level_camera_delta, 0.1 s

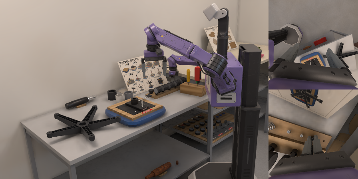R 283 871 2487, 0 100 0, 34 0 94, 9. L 75 466 1499, 0 100 0, -100 0 -7, 94. Base. Camera 1600, -2 34 94, 100 6 0

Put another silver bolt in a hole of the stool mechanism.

R498469496500500500491 L500500500
